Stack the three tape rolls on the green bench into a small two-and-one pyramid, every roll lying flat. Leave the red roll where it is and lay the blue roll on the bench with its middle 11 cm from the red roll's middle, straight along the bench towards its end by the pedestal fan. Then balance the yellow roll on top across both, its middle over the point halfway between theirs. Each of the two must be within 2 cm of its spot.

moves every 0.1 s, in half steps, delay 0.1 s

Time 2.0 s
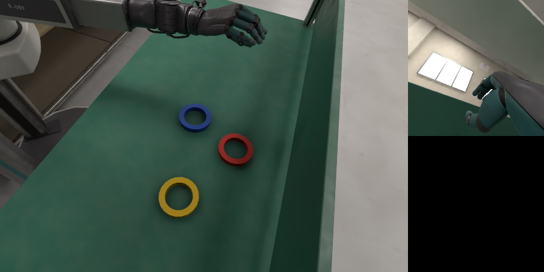C558 R542586377585549480541416465039t515521622i521574623m504575622r488576620l472578607e462586400

R509566517457460537500
R500572511459460538500
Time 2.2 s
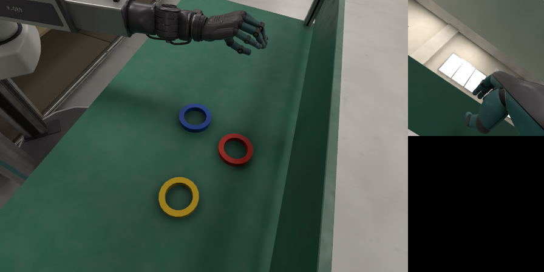C558 R544591379581555483552417480041t515520622i521575623m504575622r488576620l472578607e463587395

R489578506462458541500
R479584502462458541500
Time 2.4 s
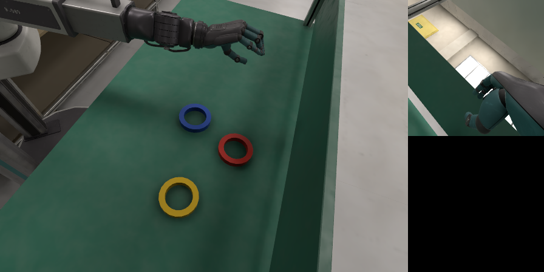C558 R543601380574566485567426507041t515519622i521575623m504576622r488576620l472578607e463588390

R467588497465458541500
R456588492466458542500
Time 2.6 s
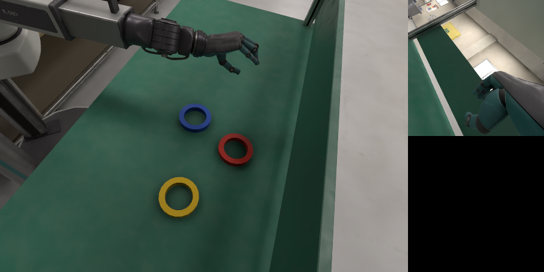C558 R540611380566574486574439527041t515519622i521575623m504576622r488576620l472578607e463589385

R443588485467456544500
R434586480470456546500
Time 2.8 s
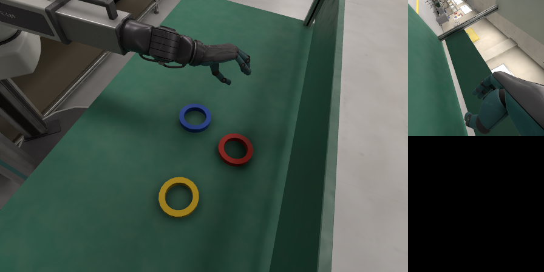C558 R534621379556581485577455546041t515519622i521575623m504576622r488576620l472578607e463590380

R431576477476460543500
R434564477481464537500
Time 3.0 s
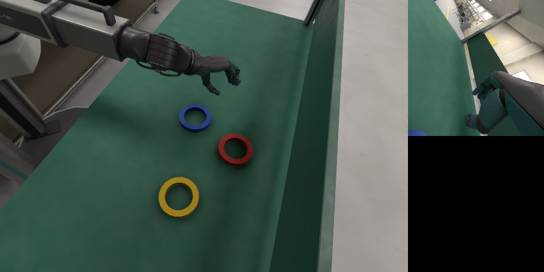C558 R527630377545588484574473562041t515519622i521575623m504576622r488576620l472578607e462591375

R444550481485472530500
R459534486489480523500
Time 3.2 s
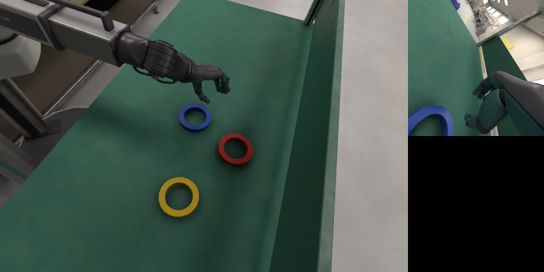C558 R519636374537592484568486572041t515519622i521575623m504576622r488576620l472578607e462592370

R474518492495488514500
R490508496499496507500
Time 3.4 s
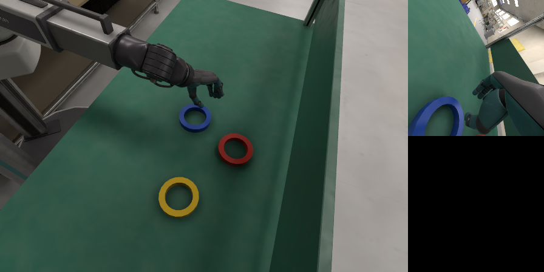C558 R515639372531593483564493577041t515519622i521575623m504576622r488576620l472578607e461593368

R499502501
R501500501500500503500
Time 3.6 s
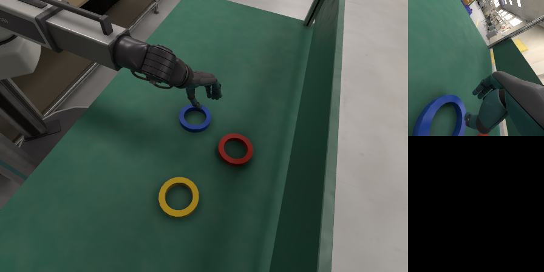C558 R514640372530594483563494577041t515519622i521575623m504576622r488576620l472578607e461593367

hold
R501500501i500501500m500501500r500499500
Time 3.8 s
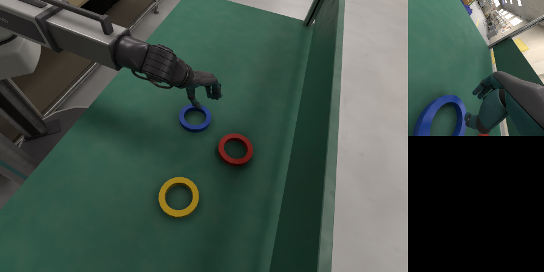C558 R514640372529594483563494577041t515519622i521575623m504576622r488576620l472578607e462592367

R502510504t500504500i500498500m500497500r500495500l500496500
R502526507t500505500i500497500r500494500l500495501
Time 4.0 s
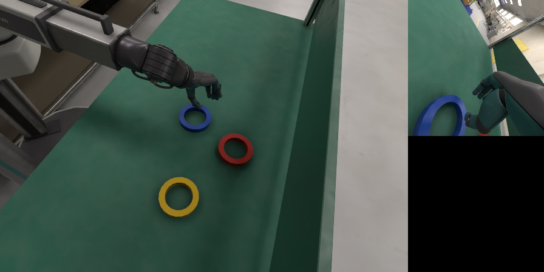C558 R514640372529594483563494577041t515519622i521575623m504576622r488576620l472578607e462592367

R500540506m500496500r500494500
R499548504t500504500i500497500m500496500r500494500l500494500
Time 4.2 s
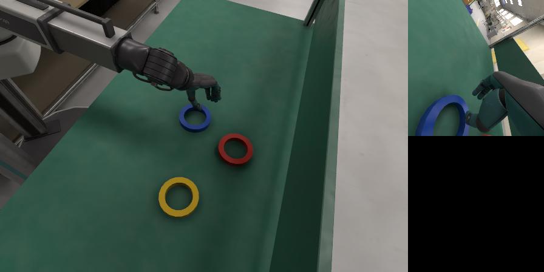C558 R514643373529594483563494577035t515523622i521573623m504573622r488571620l472574608e462595368

R499542501t500503500i500497500r500494500l500496500
R499532499t500503500m500496500r500494500l500497500
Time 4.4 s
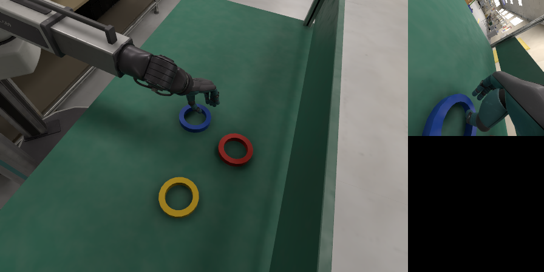C558 R514649373529594483563494577032t515525622i521572623m504571622r488568620l472571608e462599368

R499520499t500503500i500497500m500496500r500494500l500495500
Rt500503500i500497500r500494500l500495500
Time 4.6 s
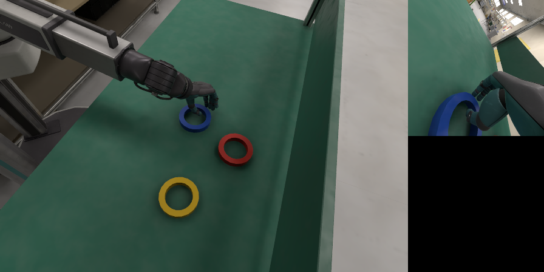C558 R514652373529594483563494577028t515526622i521570623m504569622r488564620l472569608e461602368

Rt500504500m500496500r500494500l500495500
Rt500504500i500497500r500494500l500494500
